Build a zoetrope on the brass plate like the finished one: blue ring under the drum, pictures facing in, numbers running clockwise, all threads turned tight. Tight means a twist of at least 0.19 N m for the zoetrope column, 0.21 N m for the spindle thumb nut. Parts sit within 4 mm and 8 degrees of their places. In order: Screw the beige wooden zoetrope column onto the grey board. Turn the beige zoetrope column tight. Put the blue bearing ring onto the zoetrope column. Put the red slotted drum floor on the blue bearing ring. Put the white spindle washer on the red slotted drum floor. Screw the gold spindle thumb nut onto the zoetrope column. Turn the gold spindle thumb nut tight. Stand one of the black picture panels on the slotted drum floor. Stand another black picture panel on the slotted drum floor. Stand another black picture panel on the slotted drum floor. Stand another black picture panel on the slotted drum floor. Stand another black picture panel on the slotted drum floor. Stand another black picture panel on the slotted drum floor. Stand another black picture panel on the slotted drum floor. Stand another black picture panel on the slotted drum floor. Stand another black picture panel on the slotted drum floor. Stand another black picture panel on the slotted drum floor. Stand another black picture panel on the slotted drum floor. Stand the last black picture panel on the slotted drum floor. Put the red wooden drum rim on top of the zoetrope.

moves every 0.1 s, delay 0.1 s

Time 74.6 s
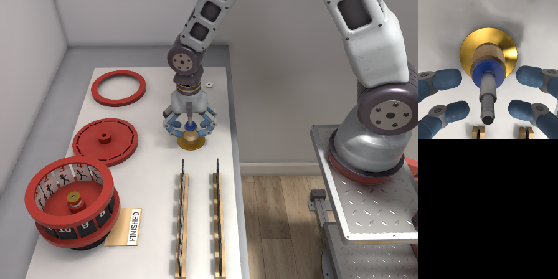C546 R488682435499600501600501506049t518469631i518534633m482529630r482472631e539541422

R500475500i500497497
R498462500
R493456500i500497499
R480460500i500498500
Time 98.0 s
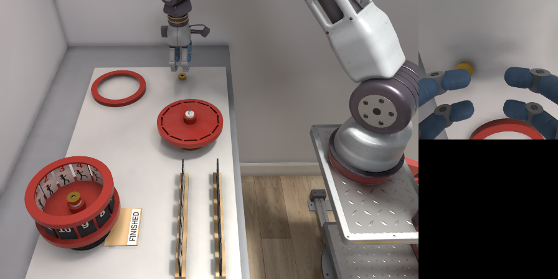C546 R478676506501600500512500401030t518477631i518523631m482523631r482477631e536557458

R497524523500456501500
R498528514500472501500
R499525505
R500516501501498500500
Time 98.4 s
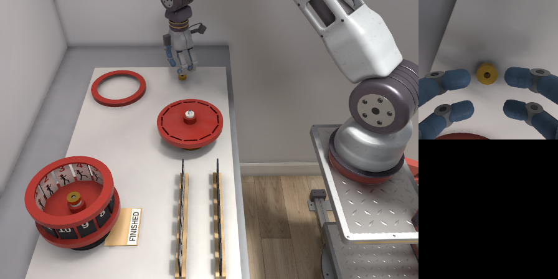C546 R478687512499600500552500415030t518477631i518523631m482523631r482477631e533565464

R500506499
hold
hold
R500509501
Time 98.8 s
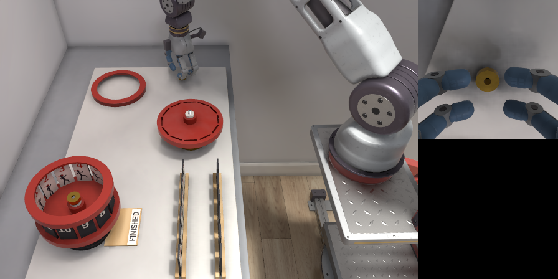C546 R478689512500600501552501415030t518477631i518523631m482523631r482477631e532566464

R501518501
R501519501
R501513500
R500507500
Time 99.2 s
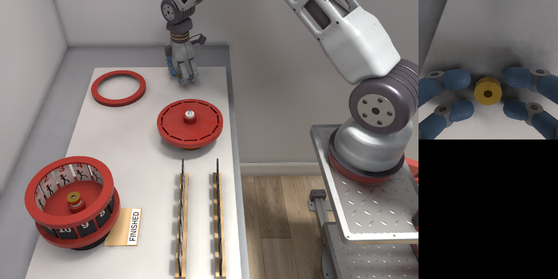C546 R478696512500600500552501415030t518477631i518523631m482523631r482477631e530570466

hold
hold
Rt500504500i500496500m500496500r500504500
Rt500506500i500495500m500495500r500505500
Ri500495500m500495500r500505500
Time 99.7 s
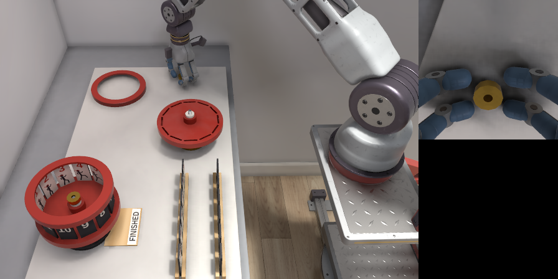C546 R478696512500600501552501415024t518480631i518520631m482520631r482480631e530570466

Rt500503500i500495500m500495500r500505500
Rt500502500i500495500m500495500r500505500
Rt500502500i500495500m500495500r500505500
Rt500503500i500495500m500495500r500505500
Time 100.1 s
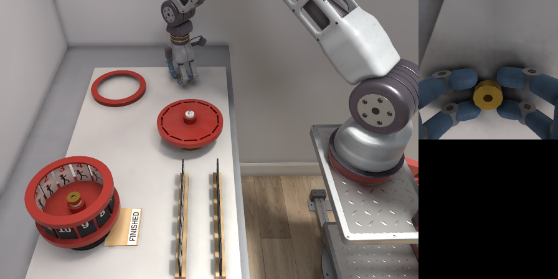C546 R478696512500600501552501415015t518483631i518515631m482515631r482485631e530570466

Rt500504500i500495500m500495500r500505500
Rt500504500i500495500m500495500r500505500
Rt500504500i500495500m500495500r500505500
Rt500504500i500497500m500495500r500503500
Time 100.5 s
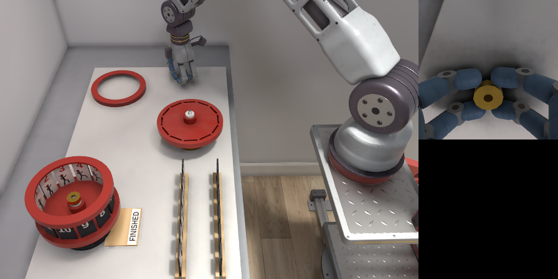C546 R478696512500600501552501415006t518488631i518510631m482509631r482490631e530570466

Rt501504500i500500499m500500499r500500499
Rt501500499i500498499m500498499r500502499
Rt500502497i500493496m500495496r500506496
Rt500504497i500489494m500491495r500510495
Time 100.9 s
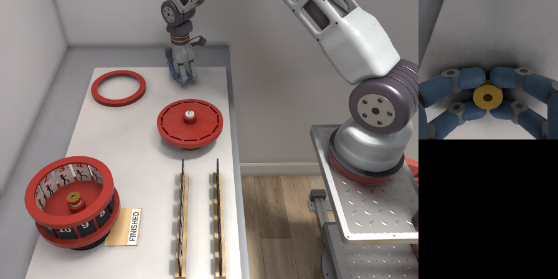C546 R478696512500600501552501415003t519490630i518508631m482508631r482491631e530570466

Rt500506496i500489493m500490494r500511493
R500498500i500491495m500491495r500509495
R500494500t500505498i500492496m500491496r500510495
R500488499
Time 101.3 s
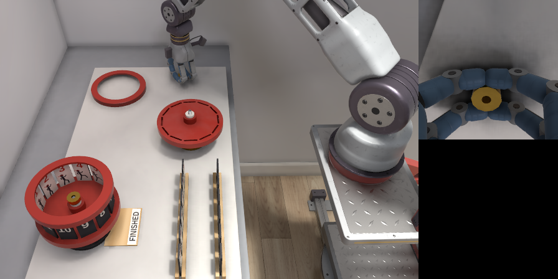C546 R478695512500600501552501415000t519492629i518504628m482505629r482494629e531569466

R500482498
R501477488500498500500i500492496m500490495
R504476473500495500500t500505497i500491495r500511494
R505476461500492500500
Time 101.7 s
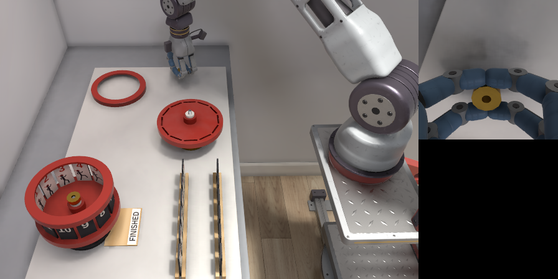C546 R479686507499600501555501417000t519492629i518504629m482505630r482494630e533562461

R506479455499491500500
R507481452499491500500
R507481452500492500500
R506481453500492500500
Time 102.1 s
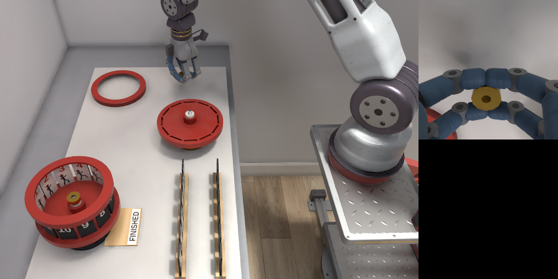C546 R481678486499600501565501424000t519492629i518504629m482505630r482494630e538550448

R506481453499491500500t500506497
R506482453499491500500
R507482453500491499500
R507482453500491499500
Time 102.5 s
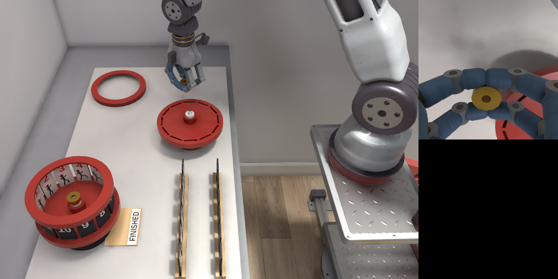C546 R484670466499600501575501434000t519493630i518504629m482505630r482494630e544540435

R506481453499491500500
R506482453499492500500
R506483454499492500500
R505492463499493500500
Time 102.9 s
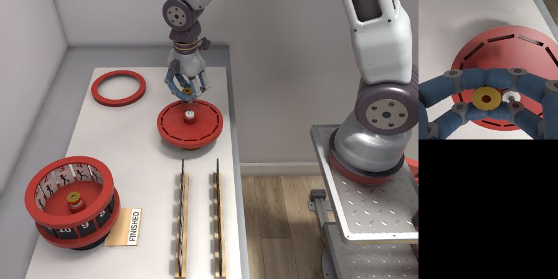C546 R487662445499600500583501444000t519493630i518504629m482505630r482494630e551534423

R503507479499496500500
R501513492
R500508498
R500501500500500500500
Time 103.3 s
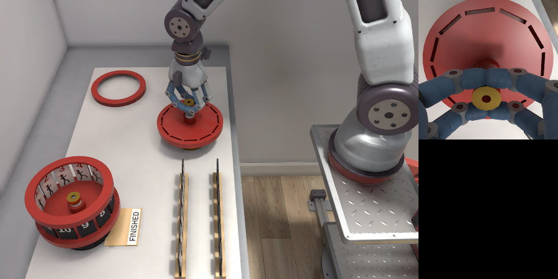C546 R488665440499600500585501447000t519493630i518504629m482505630r482494630e550534421

hold
hold
R500504500500500501500
R501507499500500502500
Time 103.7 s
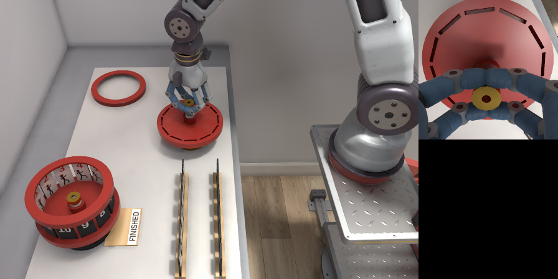C546 R488665440499600500585501447000t519493630i518504629m482505630r482494630e550534421

R501508499499500502500
R501507500
R500507500
R500506500
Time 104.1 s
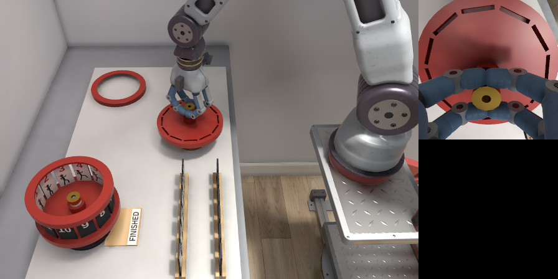C546 R488669439497600499585502447000t519493630i518504629m482505630r482494630e549535422

R500504500
Rt500504497i500492496m500491495r500510495
Rt500505497i500491495r500511494
Rt500504498i500494497m500493496r500508496
R500500500500502500500
R500500500500514500500
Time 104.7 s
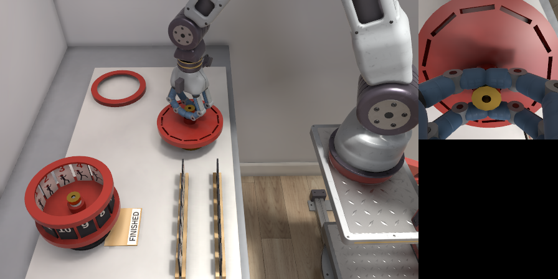C546 R488670440497600499585502447000t519492630i518504630m482505630r482494630e548535422

R499501500500528500500
R499501499500542500500
R499500499500551500500
R499500500500554500500i500493496m500492495r500509495
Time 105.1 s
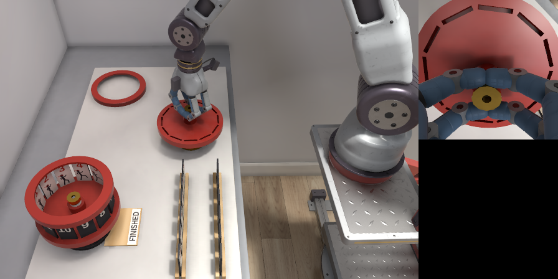C546 R488670439496600500550502414000t519492630i518504630m482505630r482494631e548535422

R499501500500555500500t500505497i500492495m500491495r500510494
R499501500500556500500t500506496i500491494m500490494r500511493
R499500500500556500500
R499500500500555500500i500491495
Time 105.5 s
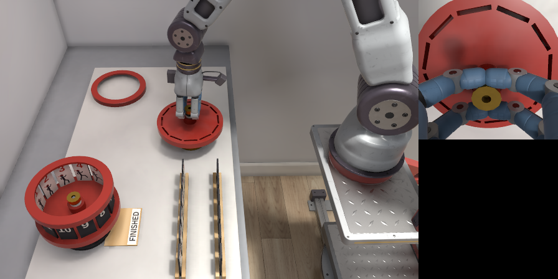C546 R488670440498600503471502404000t519492630i518504629m482505630r482494630e548535421

R499500501500555500500
R499500501499556500500
R500500501499556500500
R500500501500555500500
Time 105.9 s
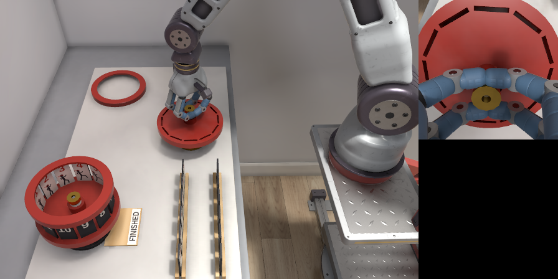C546 R487670440500600502410501456000t519493629i518503629m482505630r482494630e547536422

R500501501500555500500m500489494r500511494
R500501501500556500500
R501500501500556500500
R501500501500556500500
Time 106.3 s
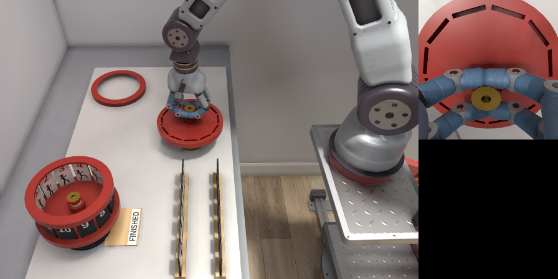C546 R487670440502600502407501536000t519493629i518502629m482505630r482494630e546536422

R501500500500555500500
R501501500499555500500
R501501500499556500500
R501500500500556500500
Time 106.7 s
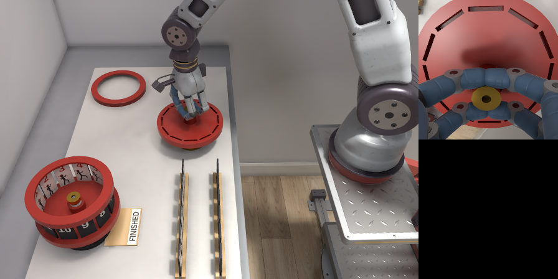C546 R488670440502600499463502593000t519493629i518502629m482505630r482494630e546536423

R501500500500555500500
R501501500500555500500
R501501499500556500500
R501500499500556500500
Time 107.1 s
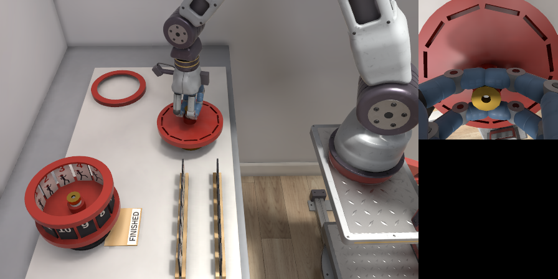C546 R488670440501600497543502590000t519493629i518502629m482505630r482494630e547536423

R500500499500555500500
R500500499500555500500
R500500499500553500500
R500500499500543500500r500511494
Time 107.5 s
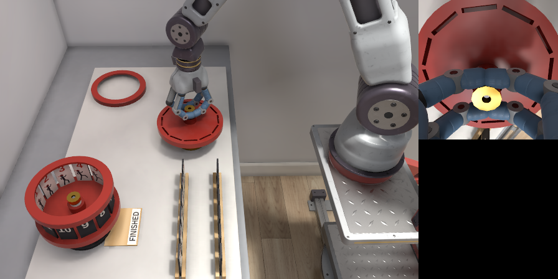C546 R488670440498600497595503530000t519493629i518502629m482504630r482495630e548536423

R500500499501531500500
R500501500501517500500t499505498i500493496m500491495r500509495
R500501500500506500500t499504498i500494496m500492495r500508495
Rt500505497i500493495m500491494r500509494
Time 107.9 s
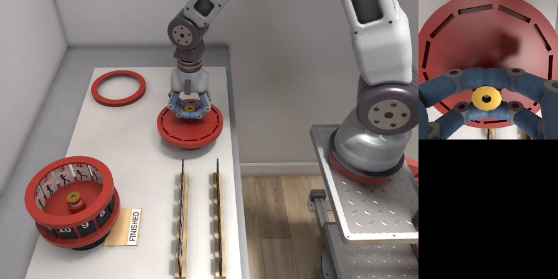C546 R488670440497600498600503491000t519493630i518502630m482504630r482495631e548535423

Rt500505497i500492495m500490494r500510494
hold
Rt500502498i500497497m500495496r500505496
Rt500494500i500508500m500505499r500495499
Rt500489501i500515501m500513500r500488500
Rt500489502i500516502m500513501r500486501
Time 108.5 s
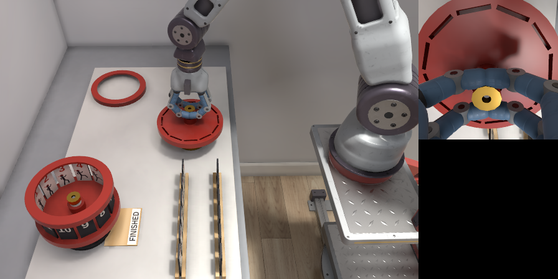C546 R488670440497600498600502491000t519491629i518505629m482506629r482494630e548535423

Rt500491501i500514501m500511501r500487501
Rt500497500i500505500m500505500r500494500
Ri500501500m500502500r500499500
R500499500500498500500t500501500
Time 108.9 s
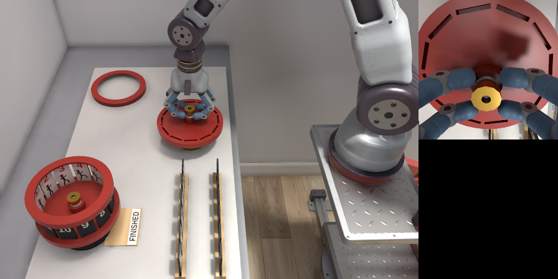C546 R488670440497600498600503491022t519481631i518519630m482518630r482481631e548535423

R499499500500487500500
R499499500501474499500
R499500500502461499500
R500499500502452499500
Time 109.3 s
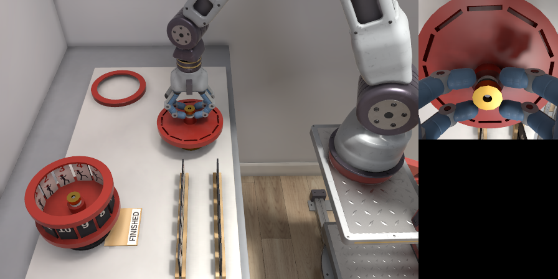C546 R488670440499600499598502518021t519482631i518518631m482518630r482482631e547536422

R500499501501449500500
R500499500500448500500
R500500500500448500500
R500500500501448500500
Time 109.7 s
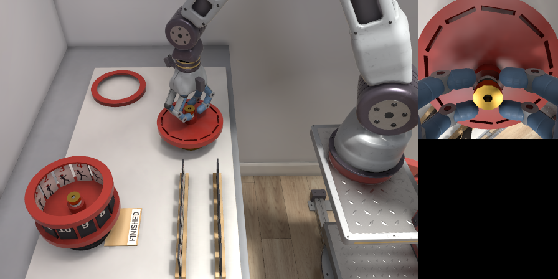C546 R488669440499600500559501581021t519482631i518518631m482518630r482482631e547536422

R500500500500448500500
R500500500500448500500
R500500500500448500500
R500500500500447500500
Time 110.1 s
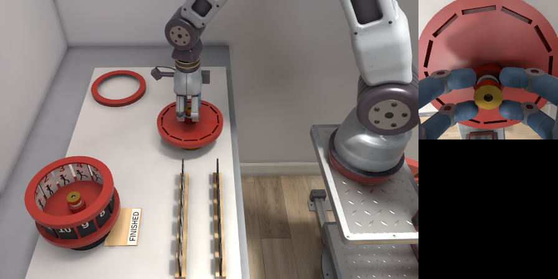C546 R488670440499600500485500599021t519482631i518518631m482518630r482482631e547536422

R499500500500447500500
R500500500500448500500
R500500500500448500500
R500500500500448500500
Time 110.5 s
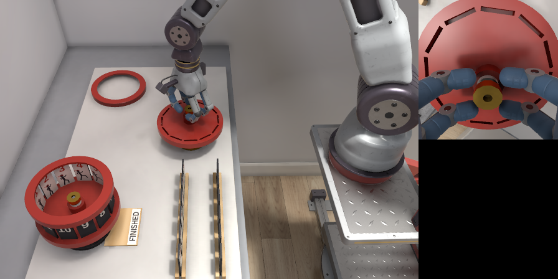C546 R488669440499600500420499560021t519482631i518518631m482518630r482482631e547536422

R500500500500448500500
R500500500500447500500
R500500500500447500500
R500500500500448500500
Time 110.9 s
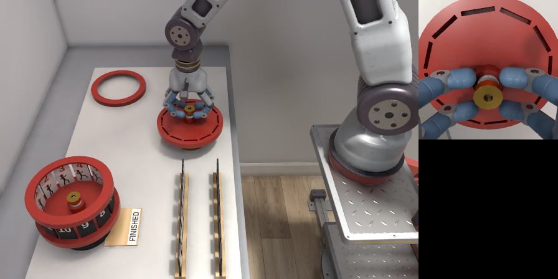C546 R488669440499600500401499486021t519482631i518518631m482518630r482482631e547536422

R500500500500448500500
R500500500501448500500
R500500500501448500500
R500500500500448500500
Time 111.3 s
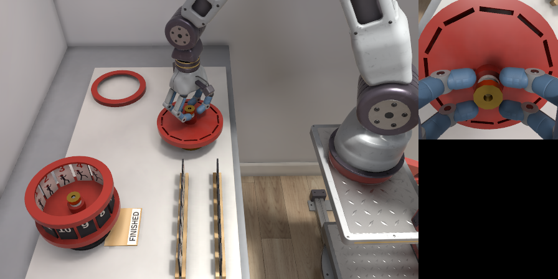C546 R488670440499600500439500421021t519482631i518518631m482518630r482482631e547536422

R500500500500447500500
R500500500500447500500
R500500500500448500500
R500500500500448500500
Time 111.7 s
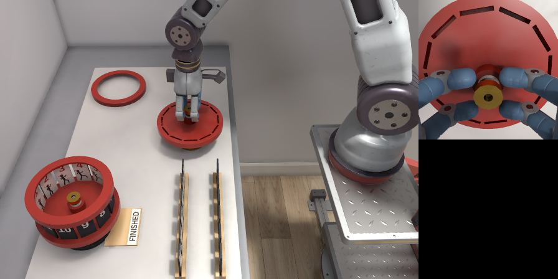C546 R488669440499600500513500401021t519482631i518518631m482518630r482482631e547536422

R500500500501448500500
R500500500501450500500
R500500500500460500500
R500500500500471500500
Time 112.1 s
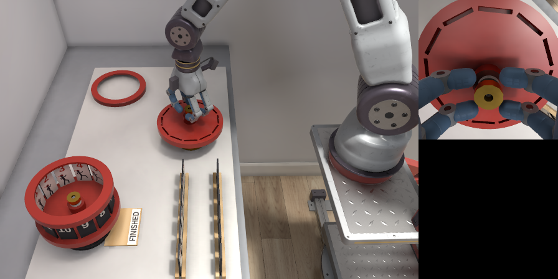C546 R488670440499600500577501436021t519482631i518518631m482518630r482482631e547536422

R500500500500484500500
hold
hold
Rt500502500i500498500m500499500r500502500
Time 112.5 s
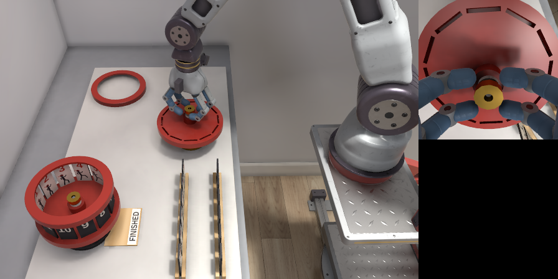C546 R488669440499600500588501452021t519482631i518518631m482518630r482482631e547536422

Rt500505500i500495500m500495500r500505500
Rr500505500
Rt500504500i500495500m500495500r500505500
Rt500503500i500495500m500495500r500505500
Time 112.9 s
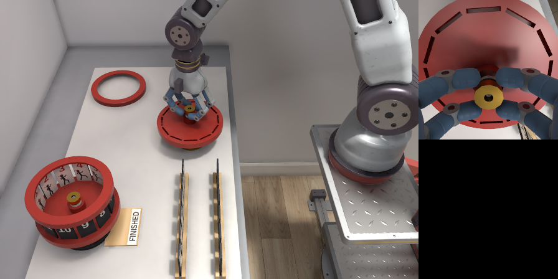C546 R488669440499600500588501452011t519487631i518514631m482514630r482486631e547536422

Rt500503500i500495500m500495500r500505500
Rt500503500i500495500m500495500r500505500
Rt500504500i500495500m500495500r500505500
Rt500504500i500500499m500501500r500501500
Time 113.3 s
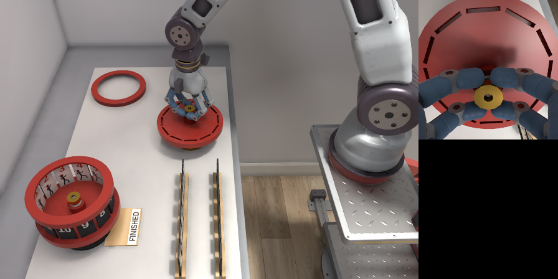C546 R488669440499600500588501452003t519490631i518509631m482509631r482492631e547536422

Rt500502498i500496497m500496497r500504497
Rt500506494i500487491m500487491r500513491
Rt500509493i500483489m500483489r500516489
R500500500500502500500t500508494
R500499500500513500500t500507496i500486491m500486492r500515491
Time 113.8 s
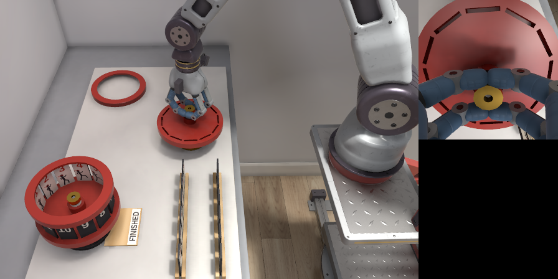C546 R488670440499600500588501452000t519494628i518505629m482506628r482494629e547536422

R500499500500526500500
R500499500500539500500t500507496i500486492
R500499500500547500500
R500499500500551500500t500509495i500485490m500484490r500516489
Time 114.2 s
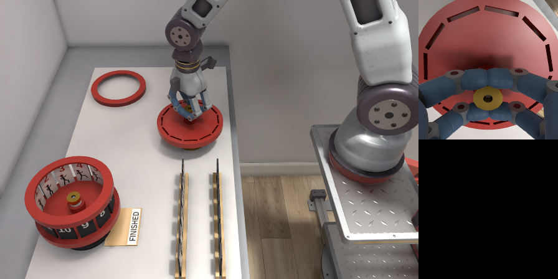C546 R488670440499600500558501419000t519494628i518505629m482506629r482495629e547536422

R500499500500552500500t500510494i500484488m500482488r500518488
R500499500500553500500t500512492i500482486m500480486r500520485
R500500500499553500500t500513491i500480484m500479484r500521484
R500500500499552500500m500478484
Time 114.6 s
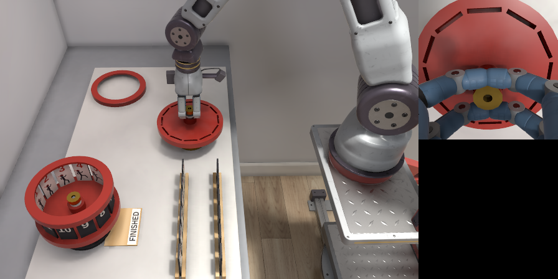C546 R488670440499600500485500401000t519495629i518503630m482505630r482496630e547536422

R500500501500552500500
R500500500500553500500r500522483
R500500500500553500500t500513491i500479484
R500500500500552500500m500478483
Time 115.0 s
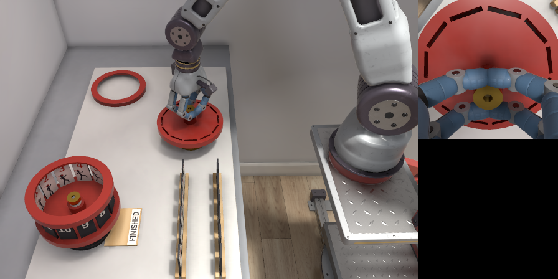C546 R488670440499600500420499441000t519495629i518503630m482505630r482496630e547536422

R500500500500552500500
R500500500499553500500i500480484m500478483r500521483
R500500500499553500500i500481485m500479485r500520485
R500500500500552500500t499512491r500519485
